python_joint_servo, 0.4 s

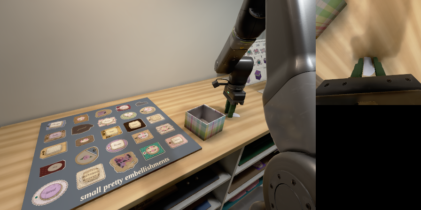R joints 36 53 81 0 46 -96, 460 -368 12, 0 1 -100, 87 -50 0, 28. Torso joints 461. Base. Camera 84 215 403, 77 -41 -49, -48 -88 -1
arm.servo_j([0.627, 0.922, 1.409, 0.008, 0.810, -1.680])
arm.gripper.move(0.028)
torso.move(0.461)
base.move(0.000, 0.000, 0.000)

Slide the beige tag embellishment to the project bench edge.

arm.servo_j([0.667, 0.934, 1.391, -0.001, 0.818, -1.557])
